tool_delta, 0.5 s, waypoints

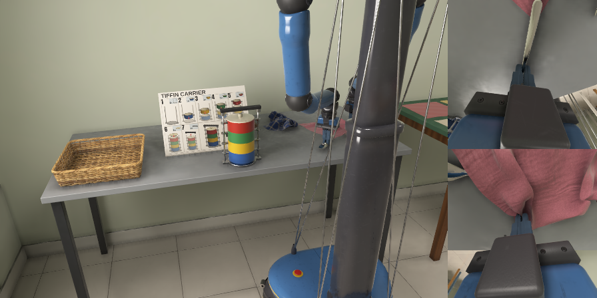R 654 700 1784, -1 100 0, -39 0 92, 2. L 460 695 1560, 0 100 0, 84 0 -55, 6. Base. Camera 715, -2 42 91, 100 4 0

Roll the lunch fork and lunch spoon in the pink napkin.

R500500500500500500501 L488499489500500500494 B500500500
